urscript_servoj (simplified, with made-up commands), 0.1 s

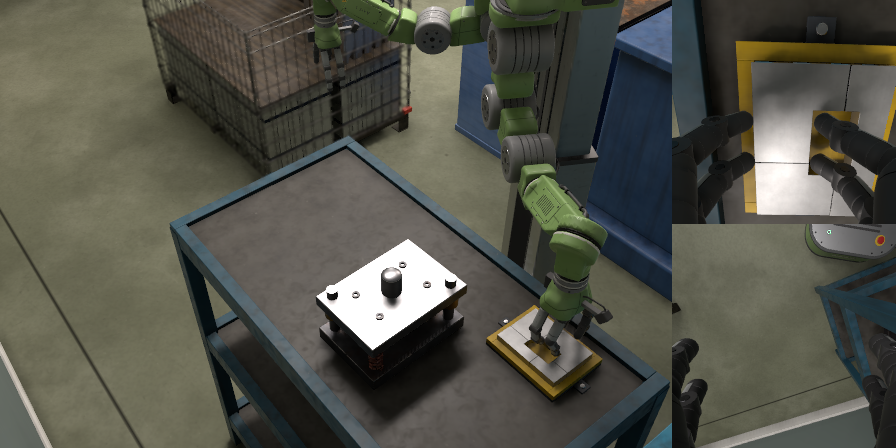R joints 16 -28 93 53 104 165 -11, 443 -298 1052, 0 -1 -100, -17 99 -1, 126, tips 18 -74 147, 18 74 147, -18 74 147, -18 -74 147. L joints 88 -9 83 34 129 135 -108, 90 653 1004, -2 3 -100, 86 51 0, 46, tips 18 31 147, 18 -32 147, -18 -32 146, -18 30 146. Torso joints 788. Base. Camera 543 1491 2152, -4 -73 -69, -99 10 -5
right: servoj([0.2723, -0.4831, 1.6317, 0.9183, 1.8234, 2.8798, -0.1852])
right: rq_move(0)
right: set_thumb([0.018, -0.074, 0.147])
right: set_index([0.018, 0.074, 0.147])
right: set_middle([-0.018, 0.074, 0.147])
right: set_ring([-0.018, -0.074, 0.147])
left: servoj([1.5408, -0.1647, 1.4506, 0.5998, 2.2510, 2.3482, -1.8853])
left: rq_move(162)
left: set_thumb([0.018, 0.031, 0.147])
left: set_index([0.018, -0.032, 0.147])
left: set_middle([-0.018, -0.032, 0.146])
left: set_ring([-0.018, 0.030, 0.146])
set_torso([0.788])
set_base([0.000, 0.000, 0.0000])

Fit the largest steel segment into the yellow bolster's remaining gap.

left: servoj([1.5410, -0.1524, 1.5390, 0.5472, 2.1875, 2.4348, -1.9483])
left: rq_move(126)
left: set_thumb([0.018, 0.041, 0.147])
left: set_index([0.018, -0.042, 0.147])
left: set_middle([-0.018, -0.042, 0.146])
left: set_ring([-0.018, 0.041, 0.146])
